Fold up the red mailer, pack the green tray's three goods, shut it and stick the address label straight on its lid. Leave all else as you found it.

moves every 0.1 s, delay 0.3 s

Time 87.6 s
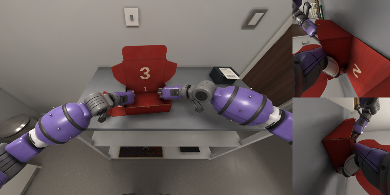C548 R531600347494568573400500491010t514539622i520565625m504563626r487562621e609557265 L475602345483555582401488488000t516460624i522448625m503449624r488450620e404575256 E500548

R502517501t505507498i500496499m500494498r500498499
R503520500t501506498m500496499r500499500
R504521500501500499500t501505498
Rt501504499i500499500
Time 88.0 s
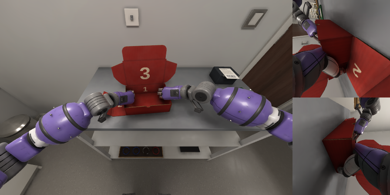C548 R530601348493567574400500491010t515538622i521564625m504563625r488561621e609558265 L475602345483555582402488488000t517460624i522448625m503449624r488450620e404575256 E500548

hold
hold
hold
R503512501
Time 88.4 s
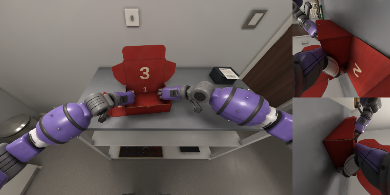C548 R531602348495570572400500493008t514538622i521561624m504560625r488561621e609558266 L475602345483555582401489488000t517460624i522448625m503449624r488450620e404575256 E500548

R502506501t502512496i500494498m500495498r500498500
R502501501505498501500t504524489i500487495m500491496r500496499
R501497501t505530484i499484493m500489495r500495498
R501496501i499486494r500494498
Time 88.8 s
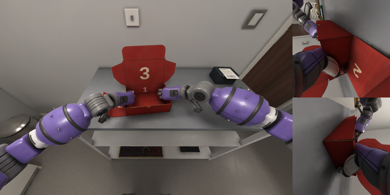C548 R531602347496570571400501493008t515538622i521561624m504561625r488561621e609558266 L475602344484555582401489488000t517460624i522448625m503449624r488450620e404575256 E500548

R500497502t504530484i499486494m501489495
hold
Rt503530484
hold
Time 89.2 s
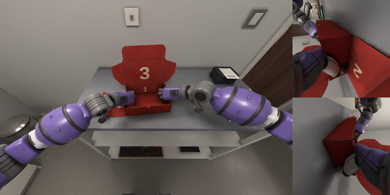C548 R531601347496569572400501493004t516540622i520559623m504559624r487560621e609558265 L475602344484555582401489488000t517460624i522448625m503449624r488451620e404575255 E500548

hold
R501503502t502524489i500490497m500491497r501495498
R501507503503499502500t501518492i500493498m500492497r501496499
R501510503503498502500t500515494i500495499m500494498r500497499
R502513503503498502500t499513495i499497499
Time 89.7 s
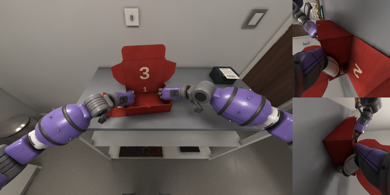C548 R531601347495568573400501493004t516540622i521559623m505559625r487560621e609558265 L475602344484554582401489488000t517460624i522448625m503449624r488451620e404575255 E500548

R502517503504498502500t501511496m500496498r500498499
R503520504t501510496i499498499
Rt501509497
R503520503i500499500m499497499r500499500
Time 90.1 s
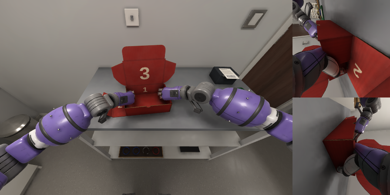C548 R531602348494568573400499493005t516539623i521558624m505559625r487559621e609559265 L475602344484555582401489488000t517460624i522447625m503449624r488451620e404575256 E500548

R503519503505497501500t501508497
Ri500499500
Rt501508498
R503517503t502515494i500495498m501495498r500497499
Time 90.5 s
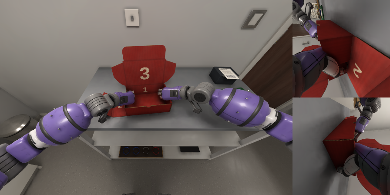C548 R531602348494569573400499493006t515538623i521559624m504559625r488560622e609559265 L475602345484555582401489488000t517460624i522447625m503449624r488451620e404575256 E500548

R503513503t504527487i500488495m501491496r500496498
R502509503t505532483i500485493m501489495r501495498
R502504503i499485494
R502500503t504532483m500489495
R501496502
R501494503
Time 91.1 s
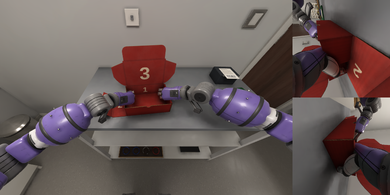C548 R531602347495568573400500493004t516539623i522558623m505559625r488560621e609558265 L476602344484555582401489488000t517460624i522447625m503449624r488451620e404575256 E500548

Ri500484493
R501497503
hold
hold
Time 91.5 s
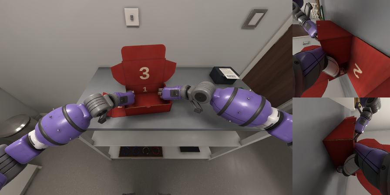C548 R531600347494567574400500492004t516540623i521558624m504559625r488560621e609558265 L476601344484554582401489488000t517460624i522447625m503449623r488451620e404575255 E500548

R502503502t503529485i498487494m501489495
R502507502t501522490i498491496m501491496r500497499
R502510503t501518492i498493497m500493497
R502514503t500515494i499495498m500494498r500498499
R503518503t501513495i500496499m500495498
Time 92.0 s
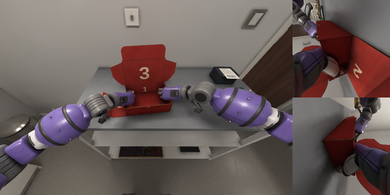C548 R531601347494567574400500492004t516540623i522558624m504559625r488560621e609559264 L476602344484554582401489488000t517460624i522447625m503449623r488451620e404575255 E500548

R503521502t500511496i500497499
R503521502t500510496i500498499m500496498r500499500
R504521502t501510497
Rt501509497i500499500m500496499
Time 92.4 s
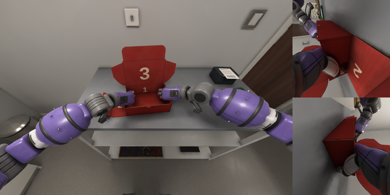C548 R531602348494568573400499493005t516539623i521558624m504559625r488560621e609559265 L475602344484555582401489488000t517460624i522447625m503449624r488451620e404575256 E500548

hold
Rt501508497
hold
hold
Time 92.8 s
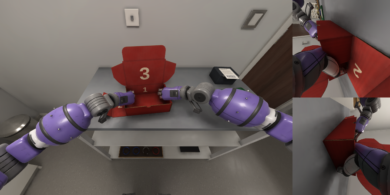C548 R531602348494568573400499493006t515538623i521559624m504559625r488560622e609559265 L475602345484555582401489488000t517460624i522447625m503449624r488451620e404575256 E500548

Rt501508498
hold
Rm500496499
R503519502505496499500t502513495i500496498m500495498r500498499 L498514500510501501500t503466481i497520490
